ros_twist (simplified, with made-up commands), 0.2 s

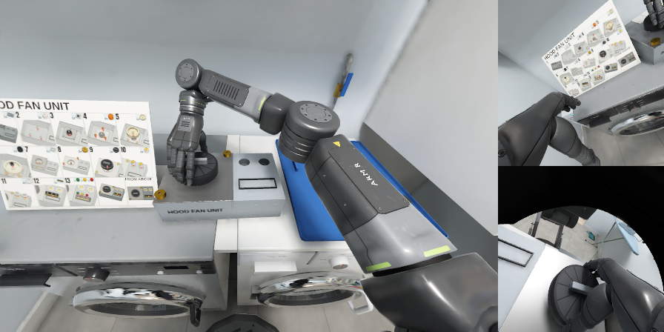R 515 -23 127, 0 0 -100, -87 50 0, 96, tips 15 -15 122, 21 111 122, 4 109 124, -12 104 122, -28 102 104. L 332 422 204, 0 0 -100, -100 9 0, 96, tips 15 12 123, 21 -106 124, 4 -106 125, -13 -107 122, -28 -104 102. Base. Head -20 35. Camera 142 -28 446, 69 -28 -67, -34 -94 5

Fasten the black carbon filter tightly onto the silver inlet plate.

right_twist: {linear: {x: 0.004, y: 0.001, z: -0.010}, angular: {x: 0.00, y: 0.00, z: 0.00}}
right_gripper: {position: 0.095}
right_thumb: {thumb_x: 0.000, thumb_y: 0.000, thumb_z: 0.000}
right_index: {index_x: 0.000, index_y: 0.000, index_z: 0.000}
right_middle: {middle_x: 0.000, middle_y: 0.000, middle_z: 0.000}
right_ring: {ring_x: 0.000, ring_y: 0.000, ring_z: 0.000}
right_little: {little_x: 0.000, little_y: 0.000, little_z: 0.000}
left_twist: {linear: {x: 0.000, y: 0.000, z: 0.000}, angular: {x: 0.00, y: 0.00, z: 0.00}}
left_gripper: {position: 0.096}
left_thumb: {thumb_x: 0.000, thumb_y: 0.000, thumb_z: 0.000}
left_index: {index_x: 0.000, index_y: 0.000, index_z: 0.000}
left_middle: {middle_x: 0.000, middle_y: 0.000, middle_z: 0.000}
left_ring: {ring_x: 0.000, ring_y: 0.000, ring_z: 0.000}
left_little: {little_x: 0.000, little_y: 0.000, little_z: 0.000}
cmd_vel: {linear: {x: 0.000, y: 0.000}, angular: {z: 0.00}}
head: {pan: 0.00, tilt: 0.00}
